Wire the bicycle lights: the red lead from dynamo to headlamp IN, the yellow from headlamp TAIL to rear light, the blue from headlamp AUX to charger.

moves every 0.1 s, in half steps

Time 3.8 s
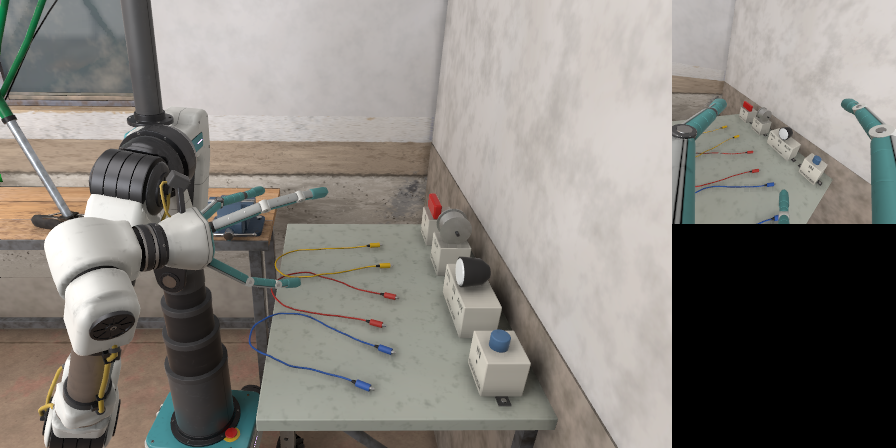C528 R486583412577516562559521422175t500404700i583548700m417548700e403655381

R498498502
B495501505
B483504516
B467507530
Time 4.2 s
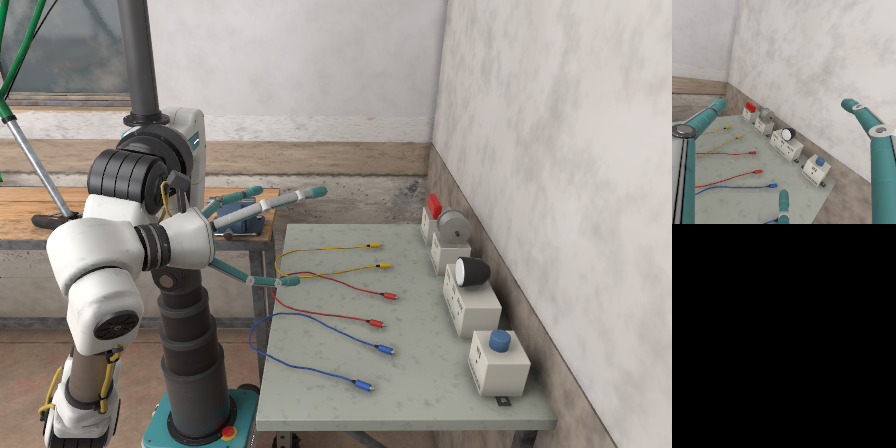C528 R484584415575516565562521424175t500404700i583548700m417548700e402656382

B455509541
B450509546
B452509543
B462507535
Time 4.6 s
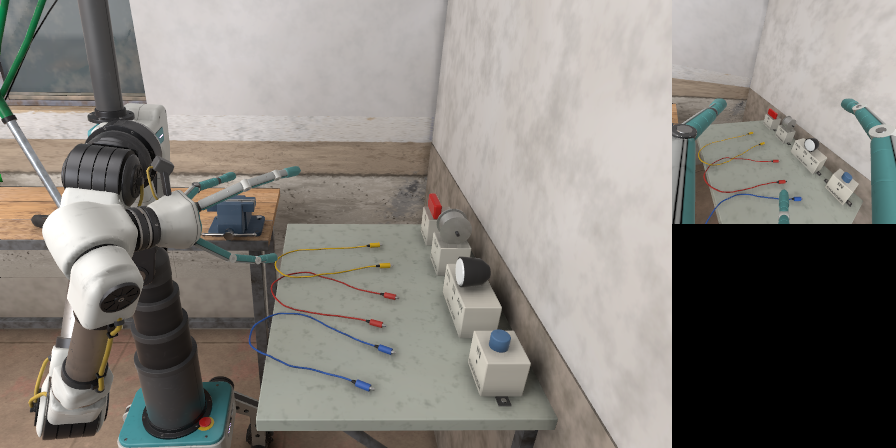C528 R472583431566516574571520432175t500404700i583548700m417548700e396655387

B477504521
hold
hold
hold
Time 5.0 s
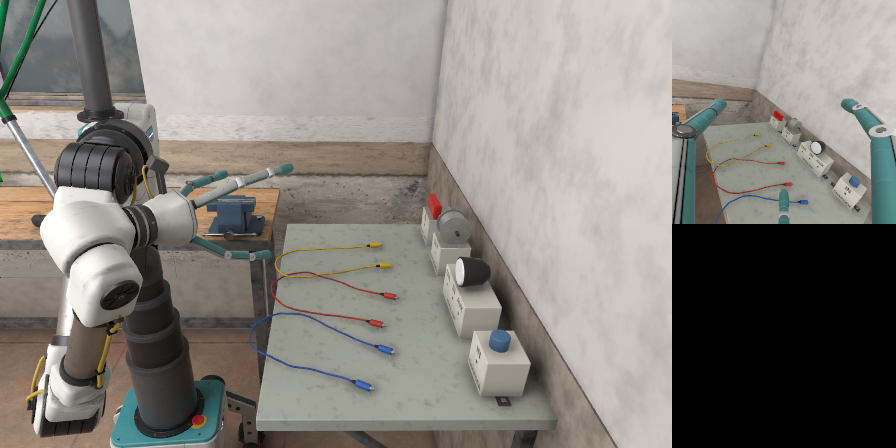C528 R470584432564516575572521434175t500404700i583548700m417548700e394656388

hold
hold
hold
hold
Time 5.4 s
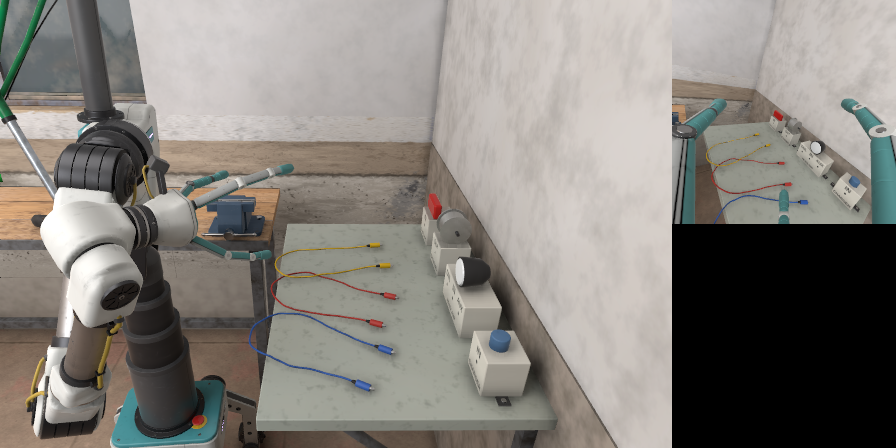C528 R470584432564516575572521434175t500404700i583548700m417548700e394656388

hold
hold
R511504507t500502500i498499500m502499500
R523510510t500508500i493496500m507496500
R545520516t500512500i490494500m510494500
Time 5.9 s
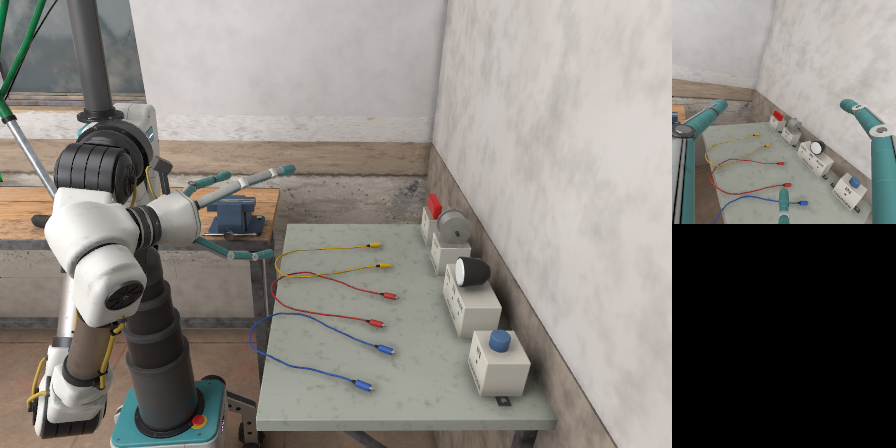C528 R472584433564516575572521434172t500407700i580546700m420546700e395656388

R562528521t500511500i490494500m510495500
R582540528t500511500i491495500m509495500
R597546534500502500500t500511500i490495500m510495500
R607552538496510504500t500511500i491495500m509494500
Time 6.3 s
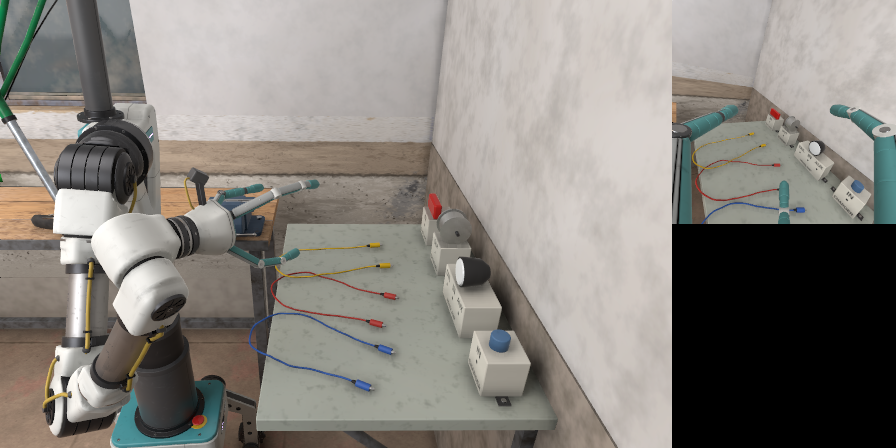C528 R483590436564516575572521434146t500421700i569540700m431540700e398658392

R610552541495520510500t500511500i491495500m509494500
R606550542491530515500t500511500i491494500m509494500
R600548542491538519500t500511500i491494500m510495500
R592544543490540521500t500511500i490494500m510495500
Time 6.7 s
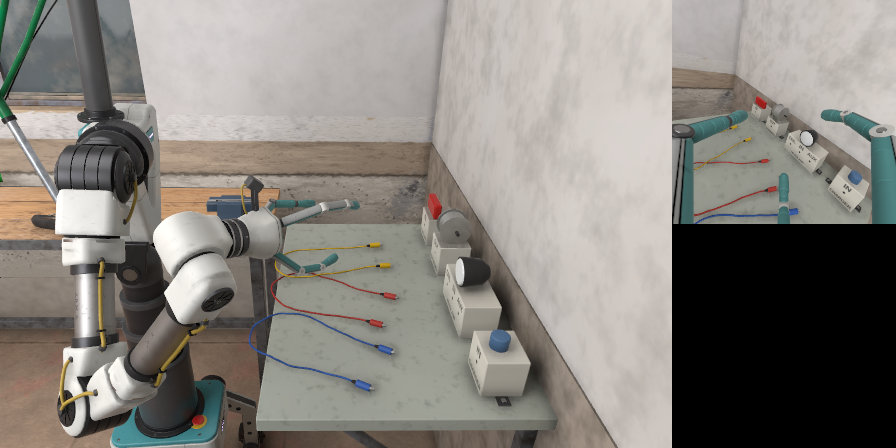C528 R505601443572524565561523424114t500437700i555532700m445532700e404658391

R584542542490542521500t500511500i490495500m510495500e557478479
R578540542490542521500t500511500i490495500m510494500e573478484
R574540542490542521500t500512500i490494500m510494500e586478495
R568540543490540521500t500512500i490494500m510494500e597478506
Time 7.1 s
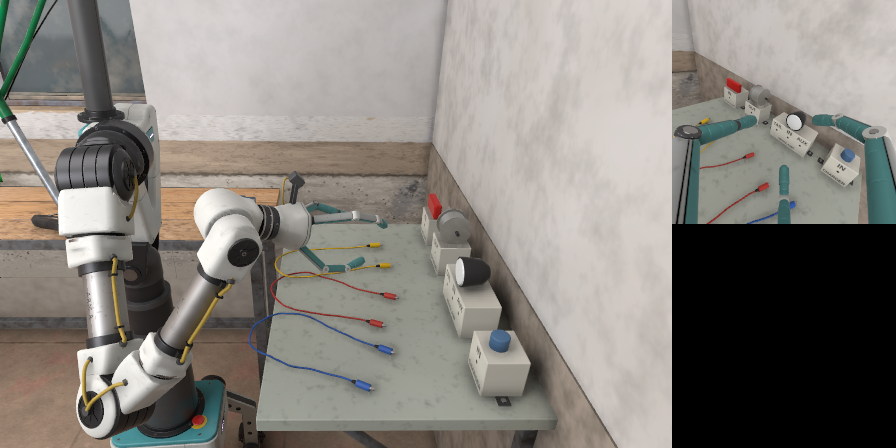C528 R520609449582537545538525411085t500452700i543525700m457525700e416654389

R564540543490540521500t500512500i490494500m510494500e604482524
R558544546490540521500t500512500i489494500m510494500e606490544
R552546550490540521500t500512500i489494500m511494500e605492558
R543552557490540521500t500513500i489494500m511494500e600482550
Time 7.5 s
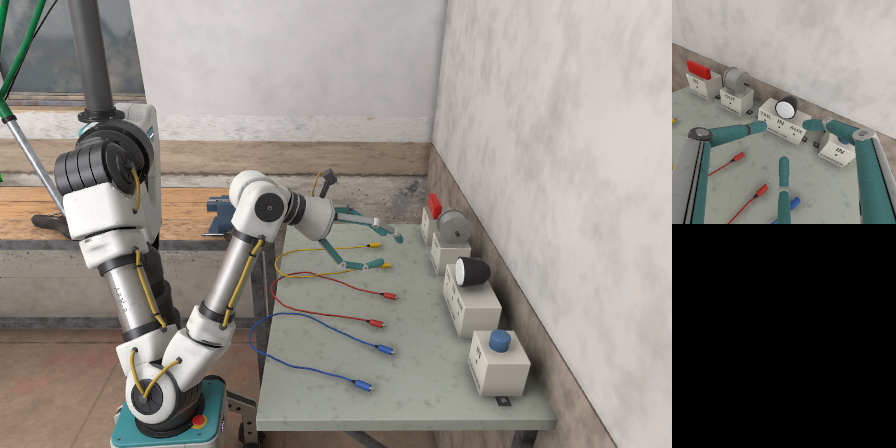C528 R531619455584549522513522403055t500468700i530517700m470518700e434652395

R533556560490540521500t500506500i489493500m511494500e596470543
R519558565490540521500t500506500i495497500m505497500e595458533
R505560568490538521500i495497500m504497500e607422510
R494564571490538521500t500512497i488493496m512493496e620390499
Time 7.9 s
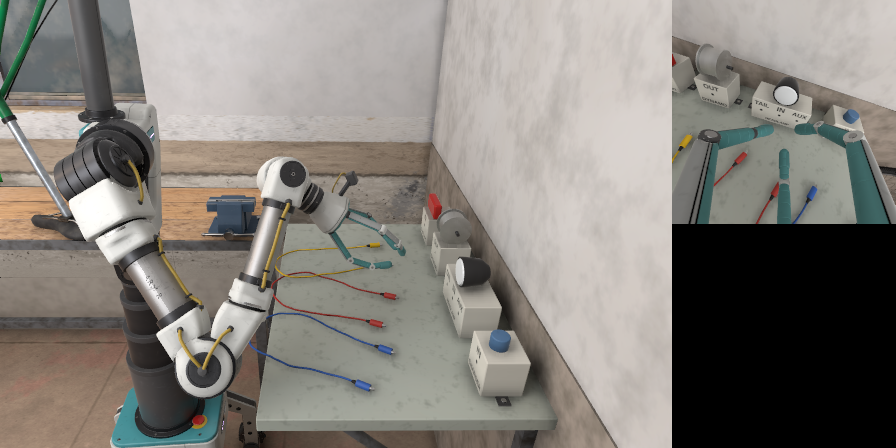C528 R535630464580560500487517402034t500477700i520512700m479512700e452645402

R485566569490538521500t500501500i498499500m502499500e625374504
R481560560491532519500e619354505
R480548548493524515500m495503502e601350506
R481540536495520512500e583358509
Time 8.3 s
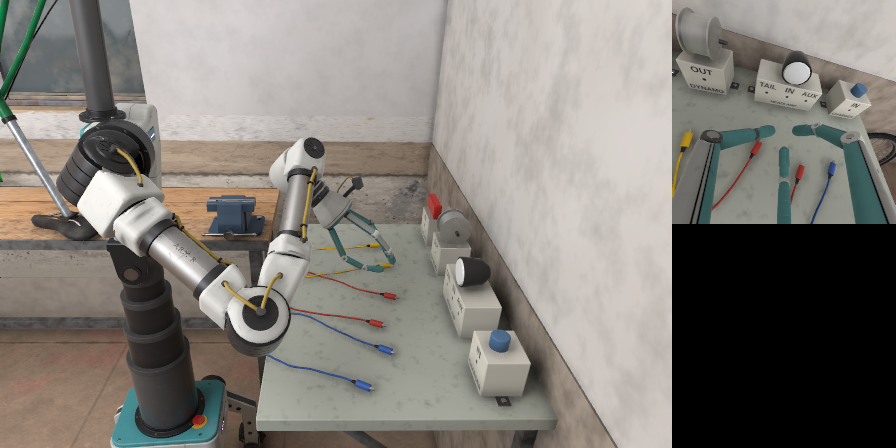C528 R533640474572567481467509406029t500479700i518510700m482511700e473621404

R480538532497518512500e564384525
R479540538497518512500e558402544
R478546546495520512500e553416566
R476548548495520512500e546434575
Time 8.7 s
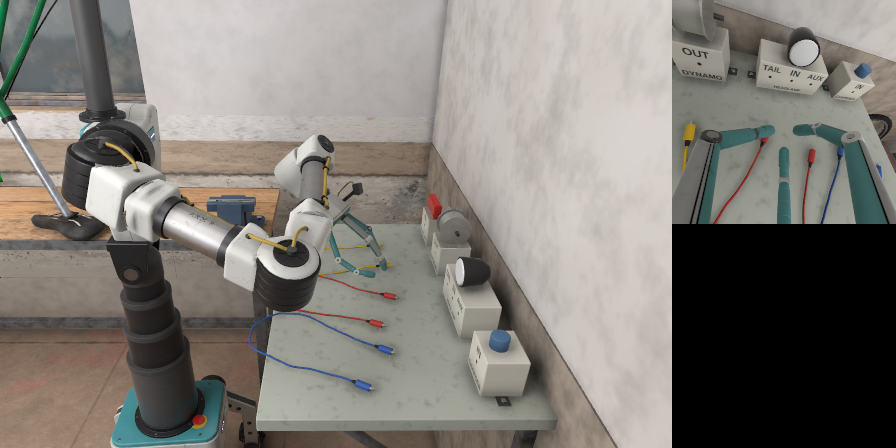C528 R530647478566570473457505410029t500479700i518511700m482511700e485603411

R477542542497518510500e531460568
R482528529499512508500e518478545
R489514517
R495504508500502502500
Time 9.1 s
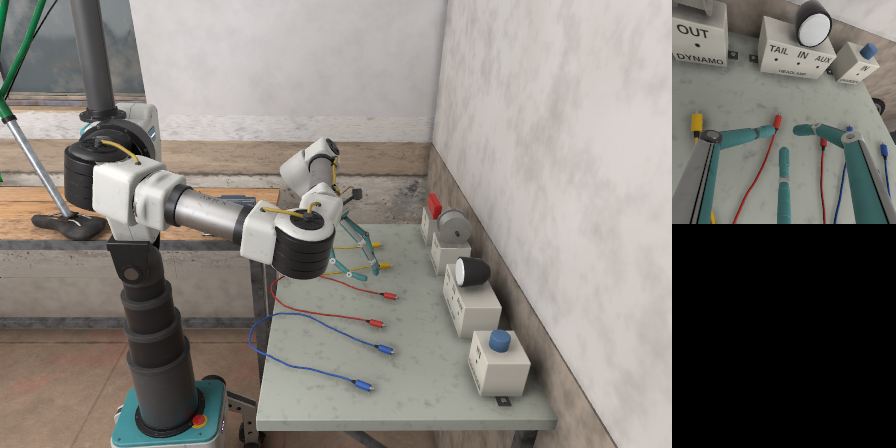C528 R526654484558573465448500415029t500479700i518511700m482511700e489597421

hold
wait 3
R498496502
R496496504
hold
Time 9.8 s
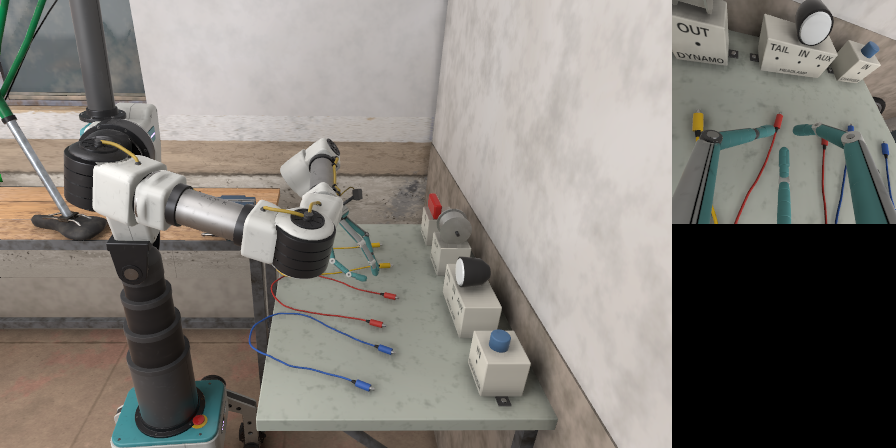C528 R526654484558573465448500415029t500479700i518511700m482511700e489597421

hold
hold
hold
R508502497e502482494
R519508490e503466490
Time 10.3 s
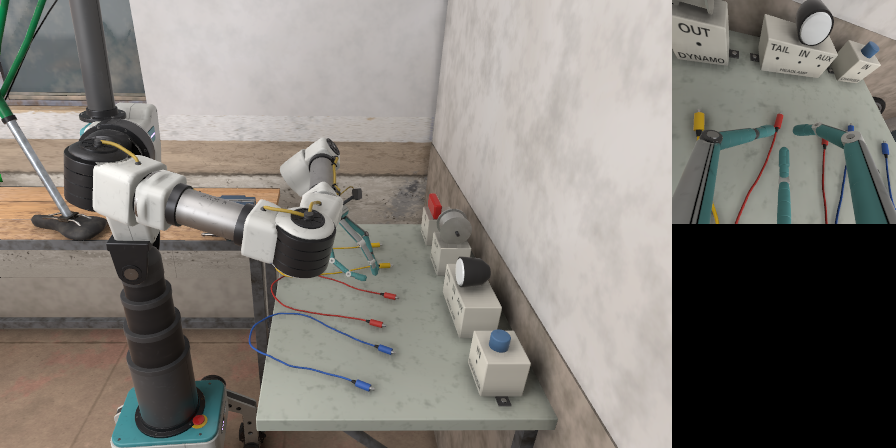C528 R526655484558573465448500415029t500479700i518511700m482511700e489597422

R535518483e505452484
R544530478e503452484
R539544481e503460490
R525554488e504472500
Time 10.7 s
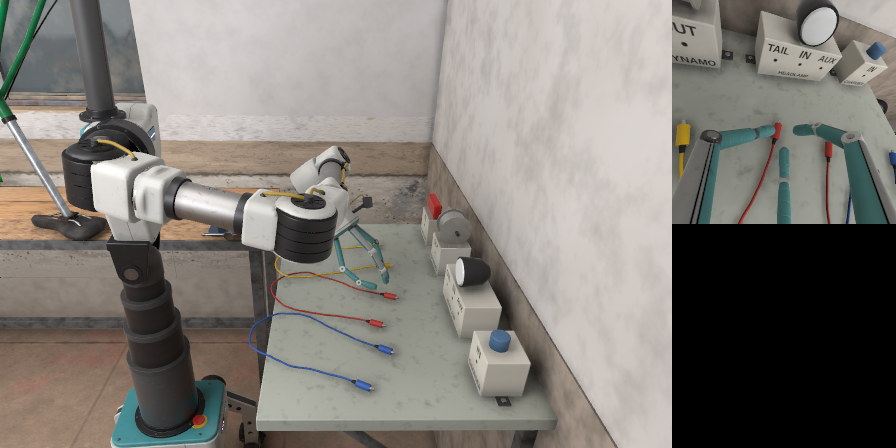C528 R532658482558573464448500415029t500479700i518511700m482511700e490589420

R510552495e502488506
R502542500e503494508
R500522500
R498512500
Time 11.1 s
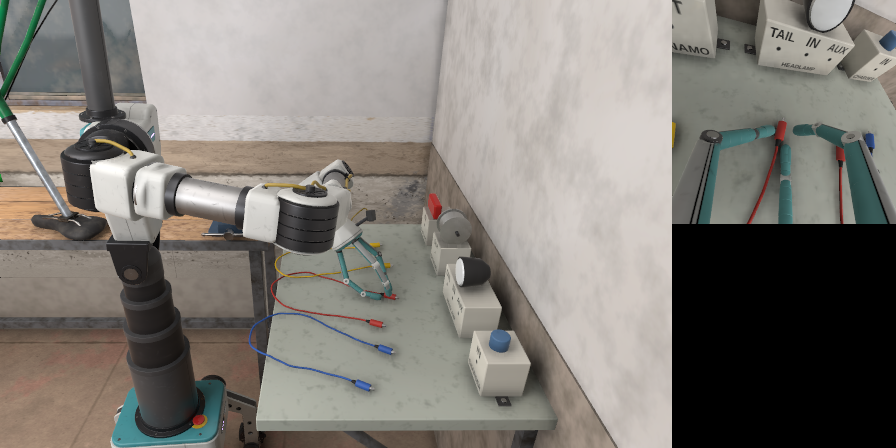C528 R534667480558573464448500415025t500479700i518511700m489510697e491586421

R500508500m491501503
Rm488501503
Rm486502504
Rm484502504
R498506500t500506500i495497500m496498503
R500510500m497498503
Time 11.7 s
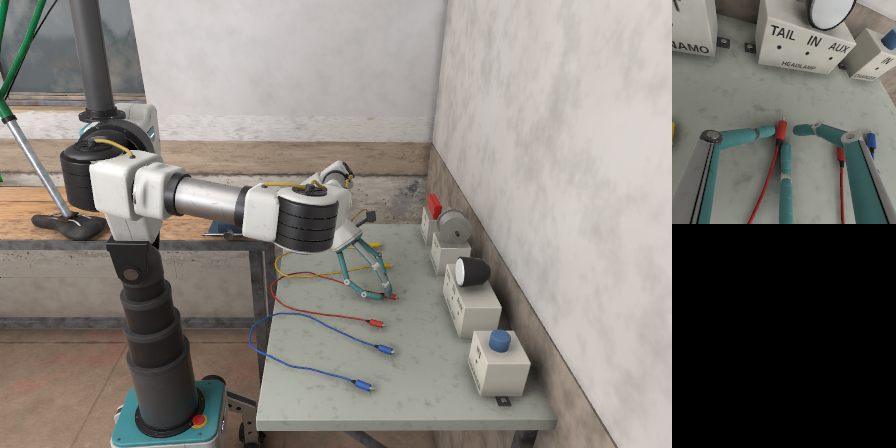C528 R534667480558573465448500415023t500480700i518510700m491509697e491586421

R500512500t500506500i495497500m498498503
R500512500t500506500i495497500m498497503
R500510500t500501500i495497500m493500503
R498510500i495497500
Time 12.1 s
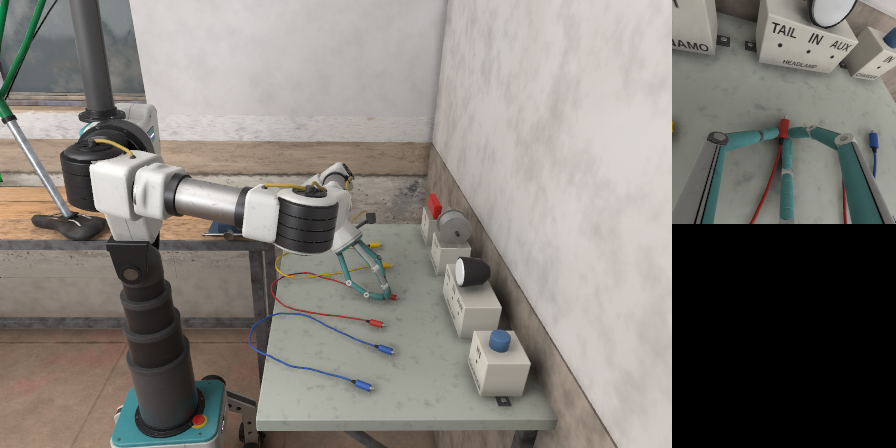C528 R534668480558573465448500415010t500485700i510506700m497507697e491587421

Ri495497500
Rt500506498i495497498m497496501
Rt500514495i486492493m507491497
Rt500521492i477487488m515486492
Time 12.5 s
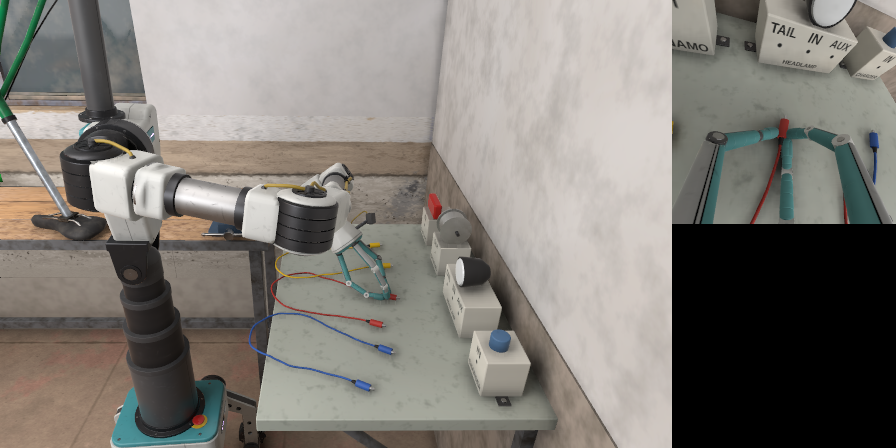C528 R534668480559573465448501415008t500485699i508505700m498506697e491587421

Rt500523492i475485487m518485491
R498508500t500521492
R498502500m517484491
R498488500
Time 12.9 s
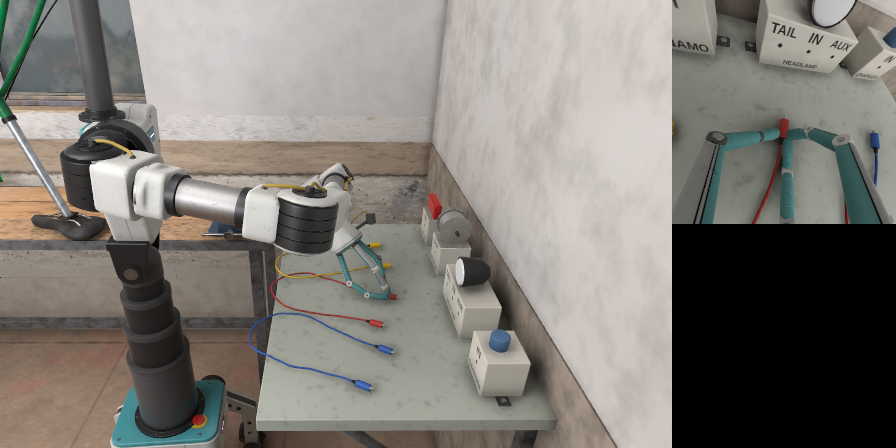C528 R534668480559573465448501415006t500487699i508505699m499506696e491587421

R500472506498498502500
R507452517498494500500
R517446539498490500500t500514496i484489492m510488495
R529454564500482500500
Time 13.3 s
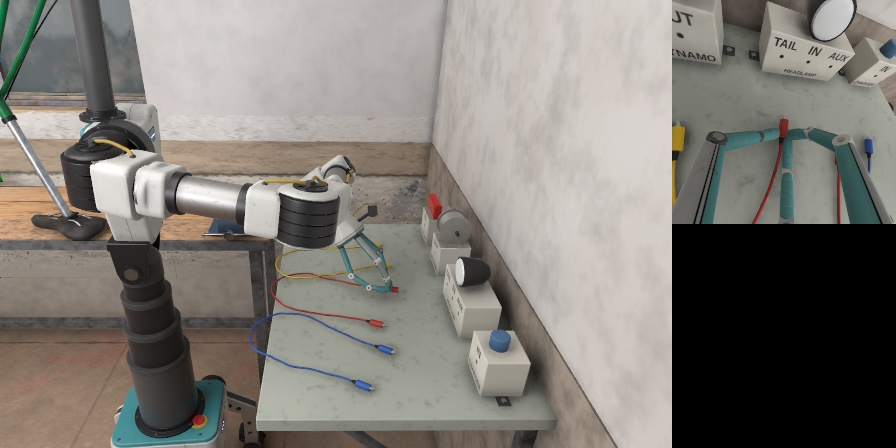C528 R535664482559573465450500414006t500487699i508505699m499506697e491584422

R541468587500476500500m510488494
R548482603500470500500t500515495
R551488606500468500500
R553494606500468500500
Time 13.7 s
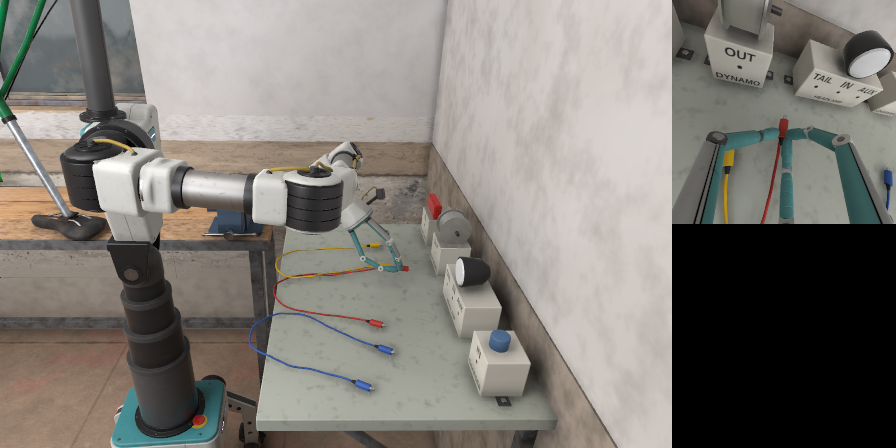C528 R544659499563573475464499407006t500486699i508505699m498506697e493582431

R552496594500470498500t500516495i482489492m512488494
R552498580500476498500
R547498556502484498500
R541498533t500515495i484490492m511488494
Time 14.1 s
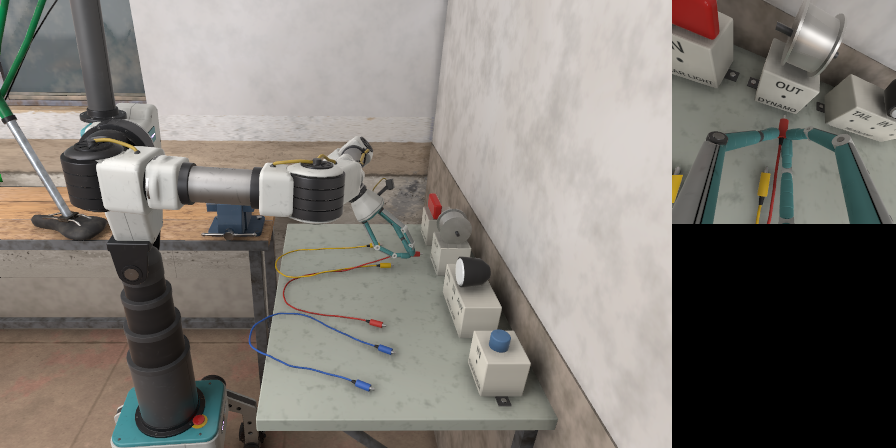C528 R553659513566573484477499403006t500486699i508505699m498506697e494582440

R529498516
R516498505
hold
hold
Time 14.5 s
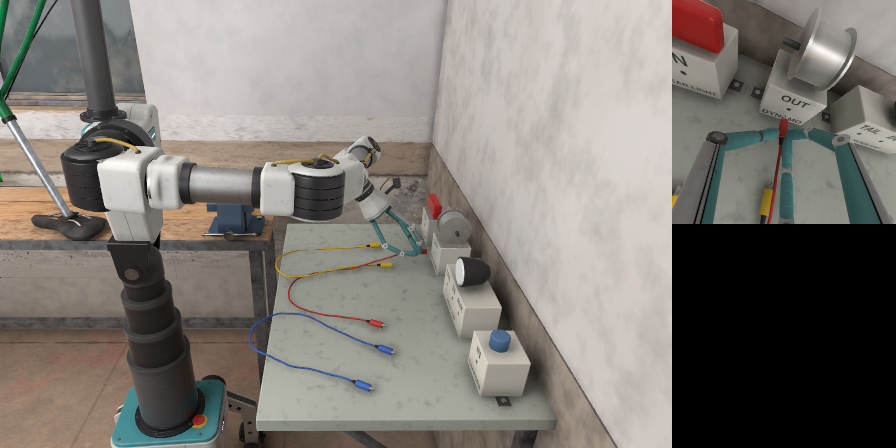C528 R558659516567573486480500402006t500486699i508505699m498506697e494582441

hold
hold
R506496500500504500500
R512494499500506502500
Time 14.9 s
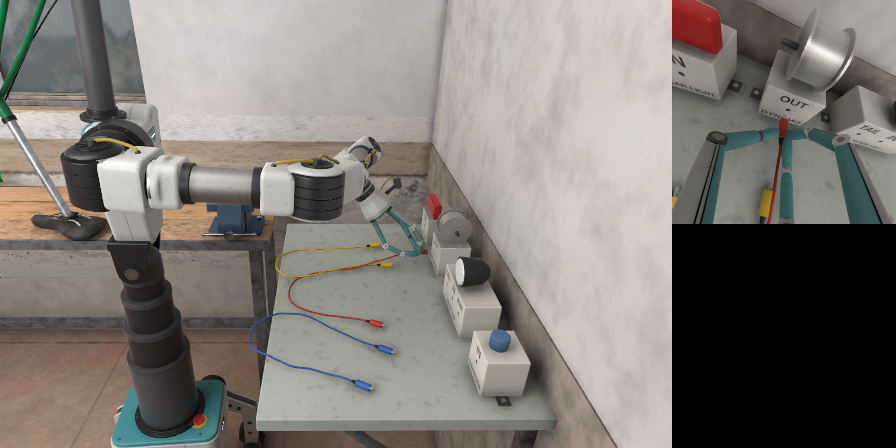C528 R559659515567573485479500402006t500486699i508505699m498506697e494582441

R514494499500506502500
R512496501
R510498501
R510498501
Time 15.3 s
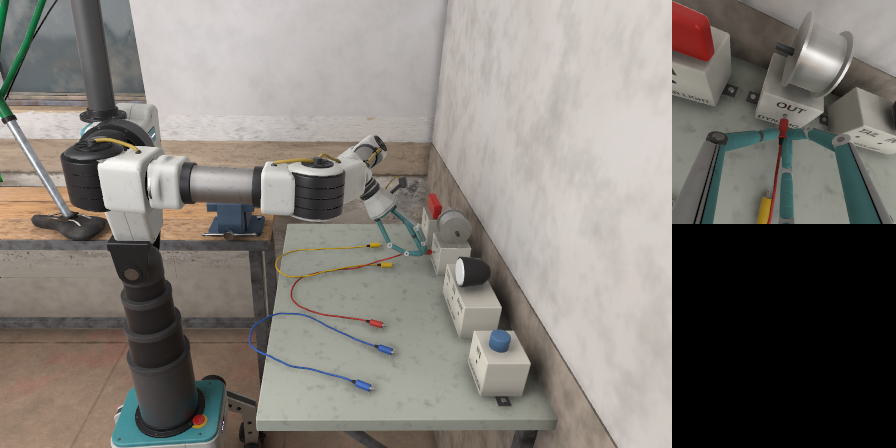C528 R561658515566574484476500403006t500486699i508505699m498506697e494582442

R508498501
R510498501i485489492m511487493
R512498499t500517494i482487491m514485491
R514498499t500519494i480486490m517484490
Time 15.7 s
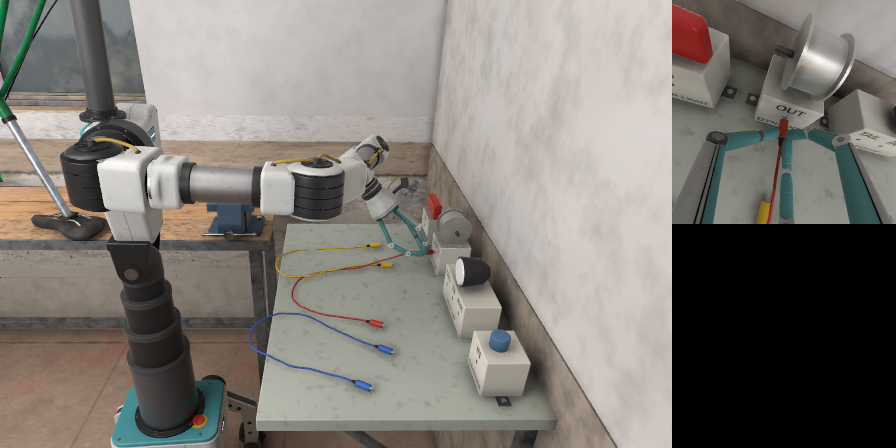C528 R562658515565574484477500403006t500486699i507505699m498506697e494582443

Rt500521493i478485489m519483489
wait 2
R510498499
R512498499
R514498499
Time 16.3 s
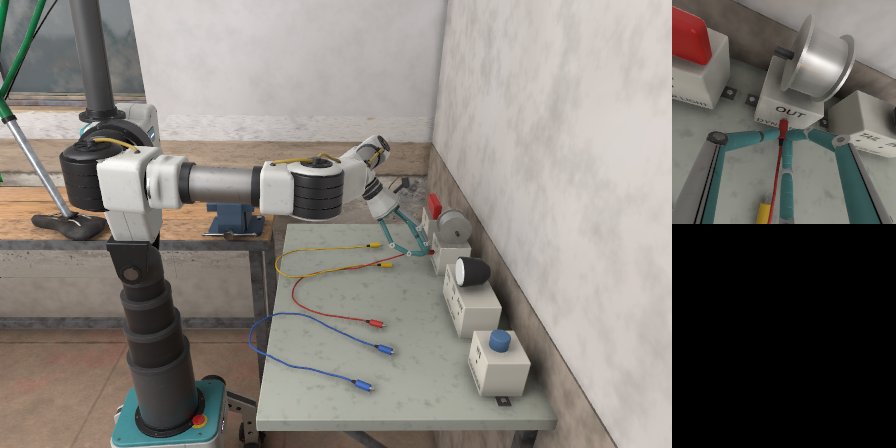C528 R563658515565574484477500403006t500487699i507505699m498506697e494582443

R516500499
R516500499
hold
hold
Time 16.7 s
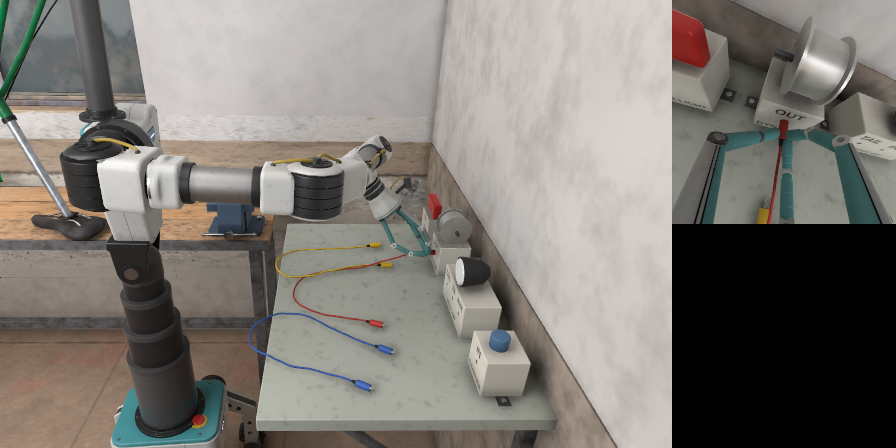C528 R564658515565574484477500403006t500487699i506505699m498506697e494583443

hold
R510498499
R512498499t499520493i480483489m519481488
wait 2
R504498500
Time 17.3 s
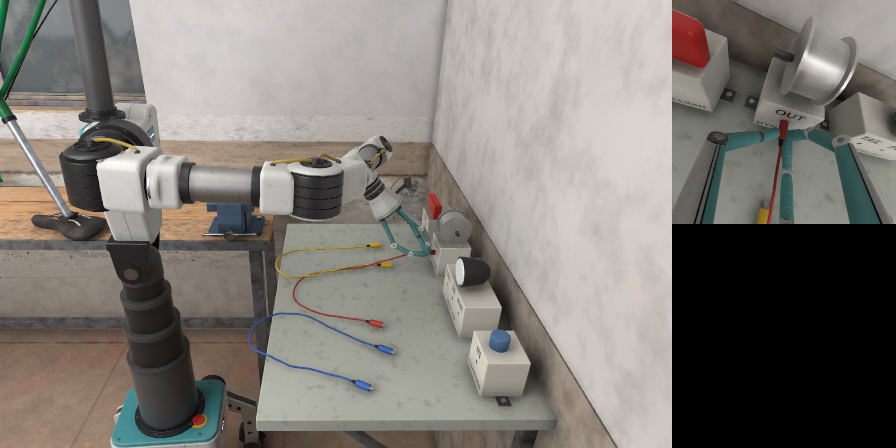C528 R564658515565574484477500403006t500487699i506505699m498506697e494583443

R498498500
R496498500
R494498500
R494496500
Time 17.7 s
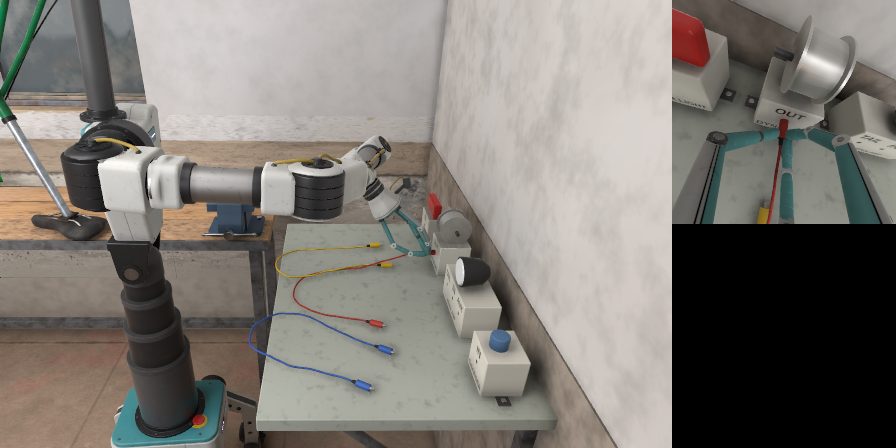C528 R563659515566574484477500403006t500486699i507504699m498506697e494583443

Rt499517494i483486491m515484490
Rt499514496i487489494m512486493
Rt499514496
Rt499515495m512486492
R496498502t499516495
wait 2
R494498502
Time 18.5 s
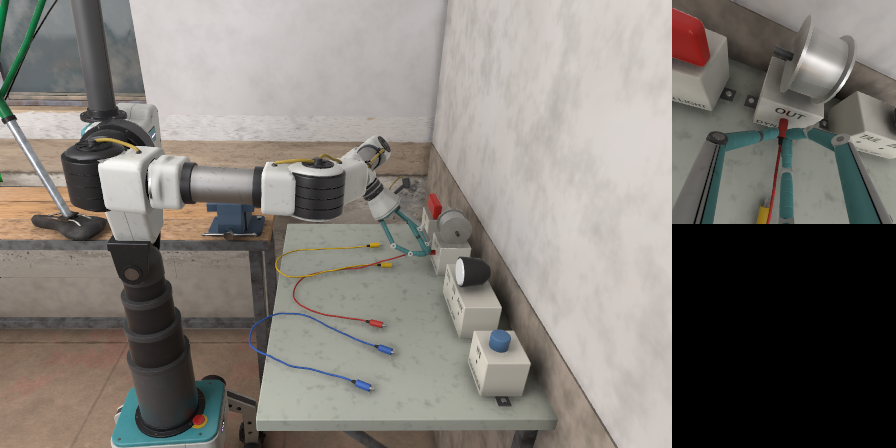C528 R563658515566574484477500403006t500485700i508504699m499506697e494582443

hold
hold
Rt499518494i484489492m514484491
Rt499520493i481487491m516483490
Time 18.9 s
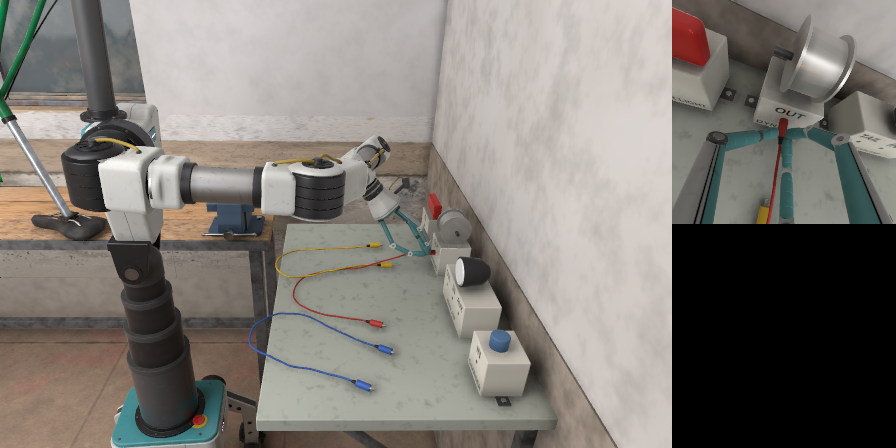C528 R563659515566574484477500403006t500485700i508504699m499505696e494582443

Rt499522492i478486489m518481488
Rt499522492
Rt499521492
Rt499521492
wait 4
Rt499512496i488492495m509489494
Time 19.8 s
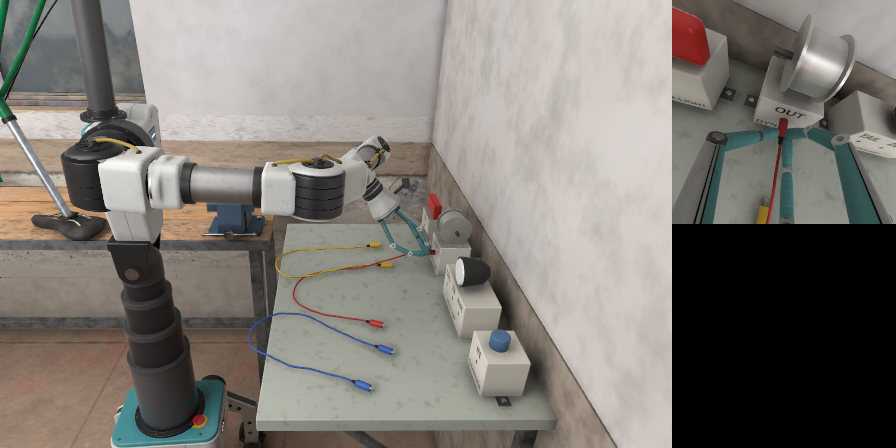C528 R563659515566574484476500403006t500485699i508503699m500505696e494582443

R498496504t500501500i499499500m501499500
Rt500499500i501500500m499500500
Rt500498500i501501500m498501500
Rt500498500i501501500m498501500
Rt500498500i502501500m498501500
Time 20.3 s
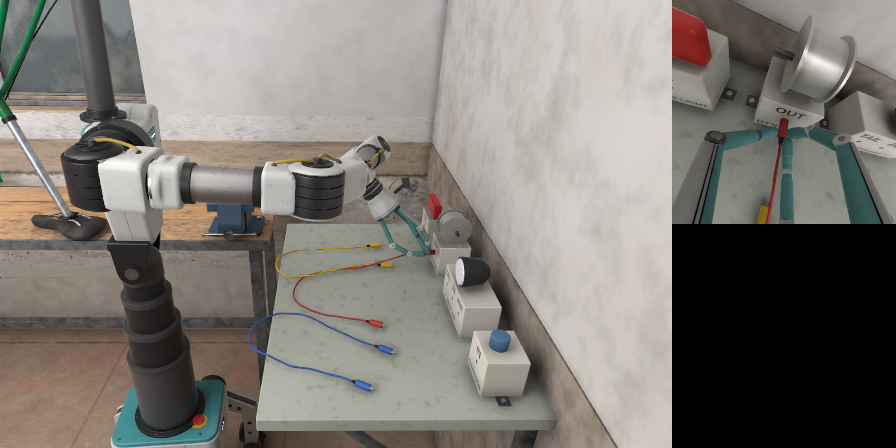C528 R563658515566574484477500403011t500483700i510505700m498507697e494582443

Rt500493499i509505499m488505501
Rt500495500i508505500m487504502
Rt500498500m488503502
R498498500
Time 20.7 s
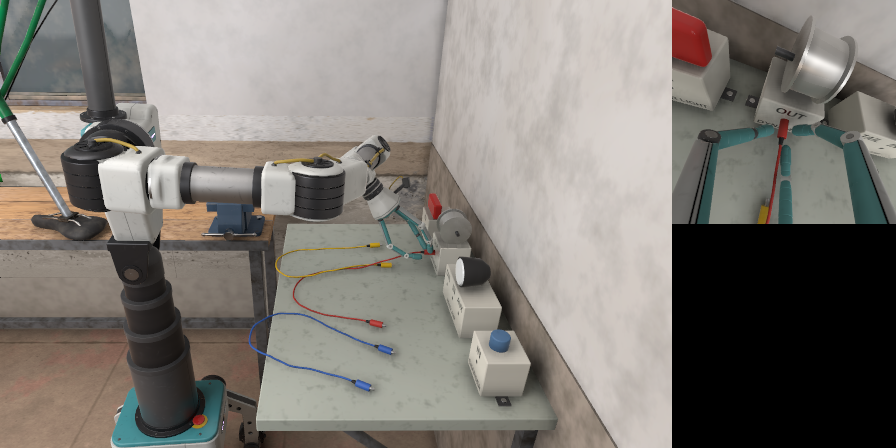C528 R563658515566574484477500403028t500477700i518510700m485511698e494582443

R500498500m497500501
hold
hold
hold
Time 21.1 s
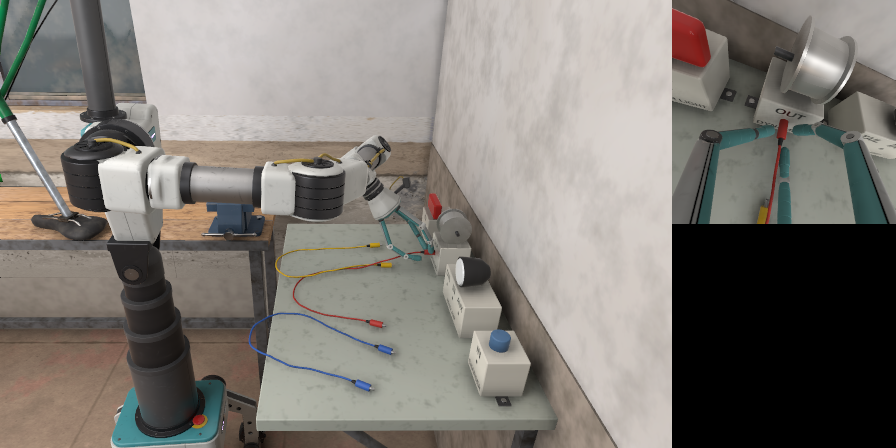C528 R563658515566574484477500403029t500478700i518510700m482511699e494582443

R492486501m499500500
R484472499
R467456489498502500500
R454452474
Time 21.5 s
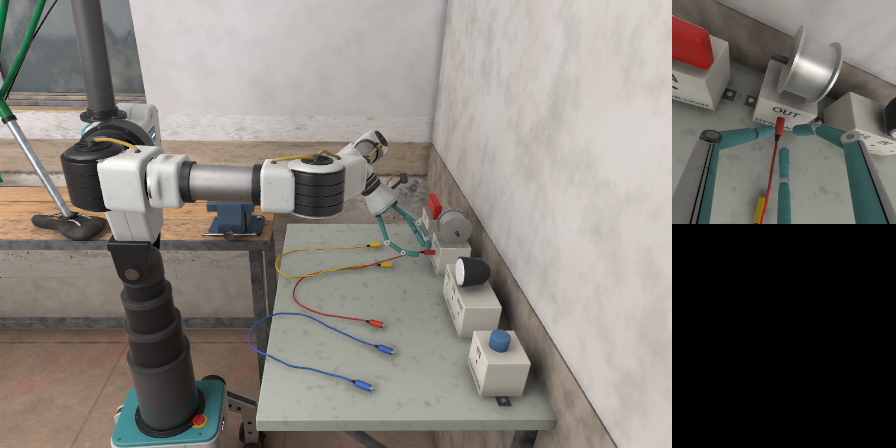C528 R560654514566574484476500403030t500478700i518510700m481511699e494580442

R438460447500506500500
R426474424500510500500
R420488404500516500500
R420498396500518500500
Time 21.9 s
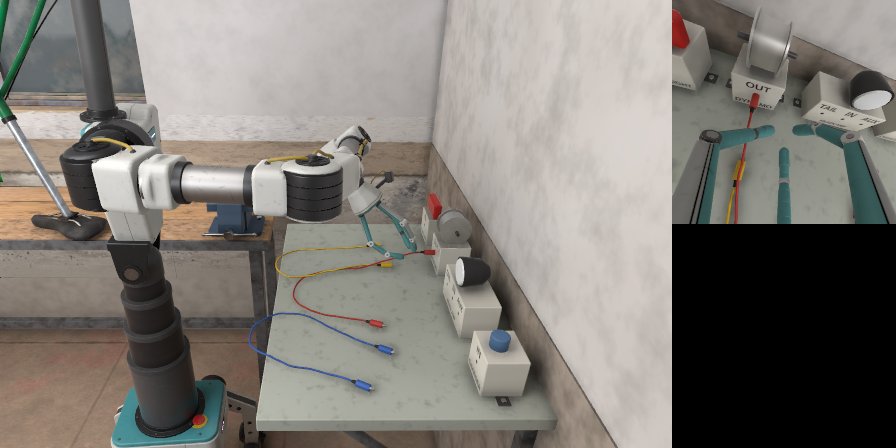C528 R548650501565573480471500404030t500478700i518510700m481511699e493577430

R419506394498520500500
R419508392498520500500
R419510392498520502500
R421512392500520502500
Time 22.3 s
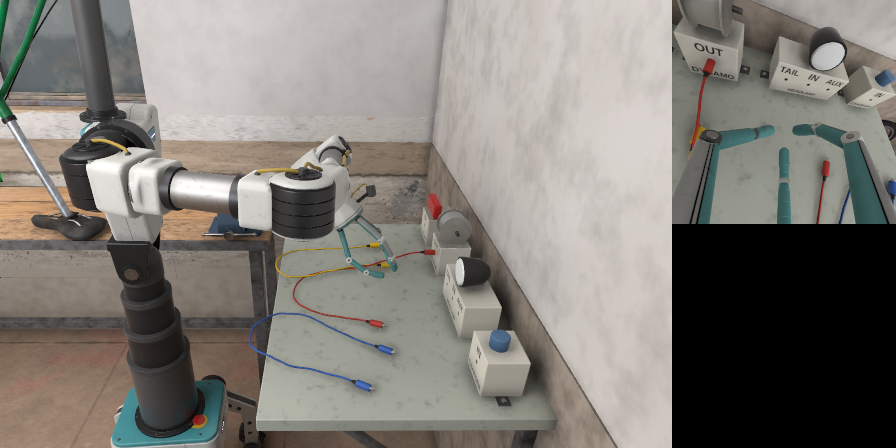C528 R534652481562573473460500408030t500479700i518510700m481511699e490577416

R423514394500520502500
R426516398498518500500
R433518409498514500500
R444520424498512500500e471506440
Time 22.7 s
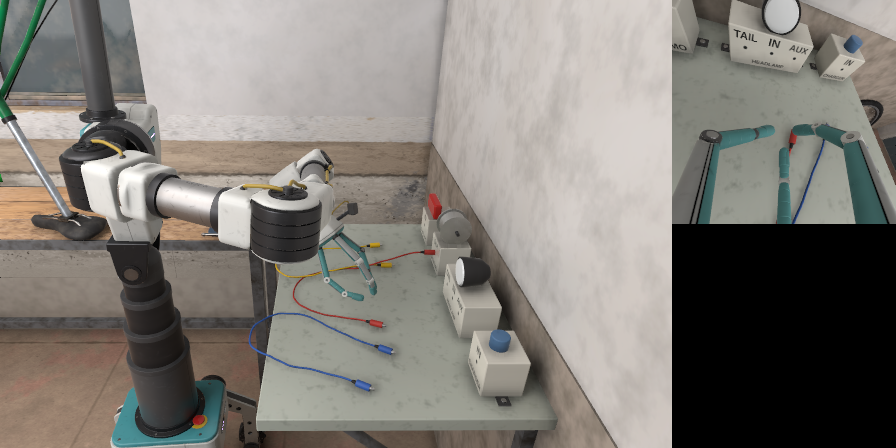C528 R522655463559574467452500412030t500479700i518510700m481511699e485579403

R457520443
R469518460
R480512479
hold
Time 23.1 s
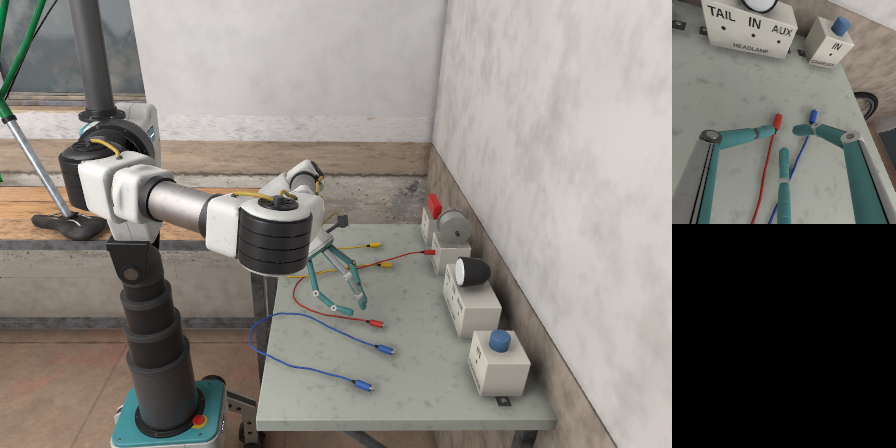C528 R517658457559574466450500414030t500479700i518510700m481511699e481580396

hold
hold
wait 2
R506502500
R516506497
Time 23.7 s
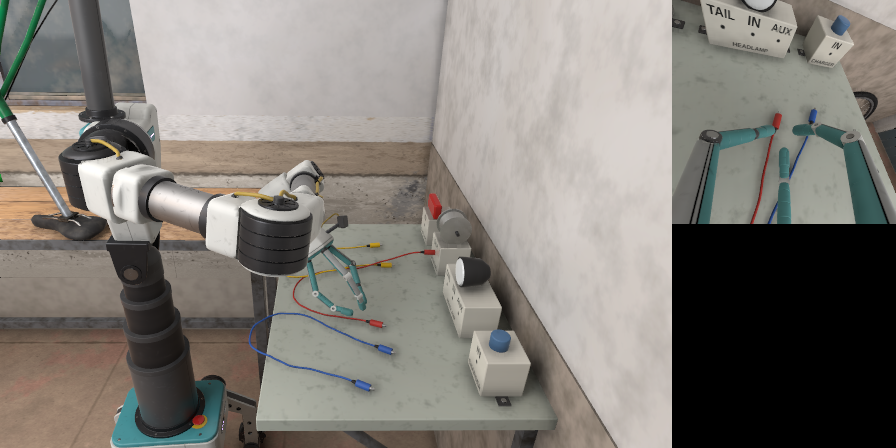C528 R517658456558574466449500414030t500478700i518510700m481511699e481580396

R529514492
R537520491
R531530491
R520536494
